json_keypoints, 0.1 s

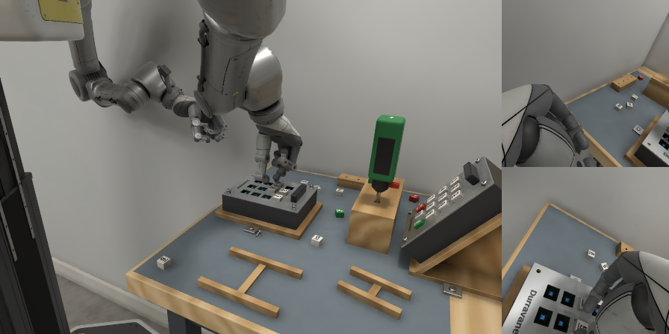R 504 -122 952, -13 -13 -98, 77 62 -18, 10, tips 17 33 123, 18 70 124, 7 48 70, -11 46 62. L 395 81 980, 21 -69 -69, -92 -38 9, 3, tips 17 -36 122, 18 -65 124, 7 -47 81, -11 -44 71. Base. Camera 361 -742 1230, 15 92 -36, 99 -16 1
{"right": {"points": [519.1, -106.9, 1069.8, 491.9, -131.5, 954.5, 515.1, -112.8, 949.1], "thumb": [16.7, 32.7, 122.6], "index": [17.9, 70.1, 124.5], "middle": [6.5, 48.2, 69.6], "ring": [-10.6, 45.6, 62.2]}, "left": {"points": [369.7, 164.1, 1062.9, 384.7, 76.5, 981.4, 406.2, 85.3, 979.3], "thumb": [17.4, -36.5, 122.0], "index": [18.5, -64.7, 123.7], "middle": [6.9, -47.3, 80.5], "ring": [-10.7, -43.5, 71.3]}, "base": [0.0, 0.0, 0.000]}

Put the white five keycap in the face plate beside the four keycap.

{"right": {"points": [513.1, -89.8, 1078.8, 480.3, -105.9, 963.5, 507.5, -92.9, 958.0], "thumb": [16.2, 32.6, 122.6], "index": [17.9, 69.4, 124.0], "middle": [6.5, 47.2, 74.1], "ring": [-10.6, 44.6, 65.7]}, "left": {"points": [369.3, 164.5, 1062.7, 384.3, 76.8, 981.3, 406.0, 85.7, 979.1], "thumb": [17.1, -36.0, 121.8], "index": [18.5, -64.6, 123.4], "middle": [6.8, -47.2, 80.6], "ring": [-10.4, -43.5, 71.9]}}
